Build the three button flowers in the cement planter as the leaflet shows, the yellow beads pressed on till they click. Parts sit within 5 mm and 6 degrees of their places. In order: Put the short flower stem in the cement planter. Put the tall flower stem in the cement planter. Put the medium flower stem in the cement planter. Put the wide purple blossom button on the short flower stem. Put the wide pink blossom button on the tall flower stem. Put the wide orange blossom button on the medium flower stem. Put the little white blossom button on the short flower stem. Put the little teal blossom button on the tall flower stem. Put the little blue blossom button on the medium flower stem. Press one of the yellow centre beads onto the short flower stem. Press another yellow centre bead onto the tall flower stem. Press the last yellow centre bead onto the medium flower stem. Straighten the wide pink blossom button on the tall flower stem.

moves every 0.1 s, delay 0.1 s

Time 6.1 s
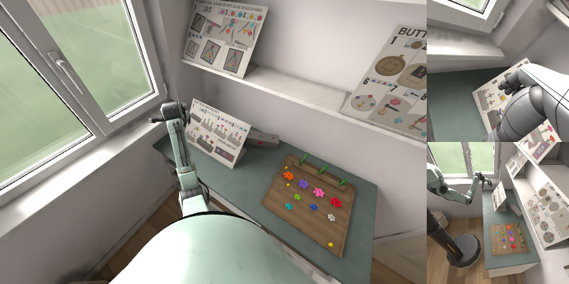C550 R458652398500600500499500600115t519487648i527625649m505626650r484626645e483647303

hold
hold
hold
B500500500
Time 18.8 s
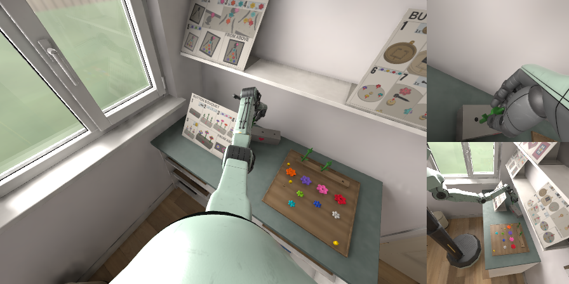C550 R563664436500600500575500567013t520539649i528572650m505571650r487548580e523619330

R500500501
hold
hold
R502494501
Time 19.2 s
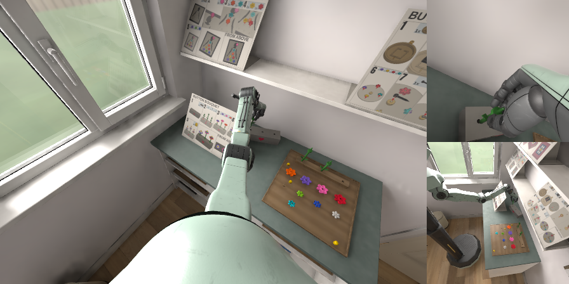C550 R562664437500600500575500567013t520539649i528572650m505571650r487548580e523618331

R503489502500501499500
R504488503501501498500
R503490503501501498500
R502494502
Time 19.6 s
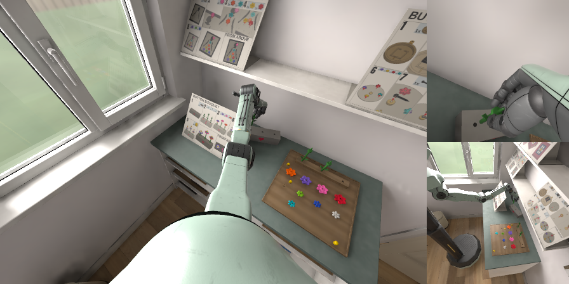C550 R564660438502600501575498566013t520539649i528572650m505571650r487548580e523616331

hold
hold
R500502500
R500507500e500507500
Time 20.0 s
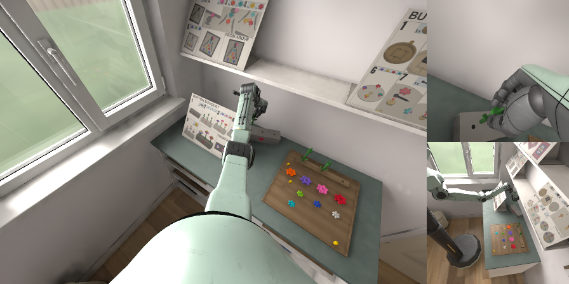C550 R564659438502600501576497565013t520539649i528572650m505571650r487548580e523616332

R500513499e500513500
R500513500e500514500
R500506501e500507501
R500501500
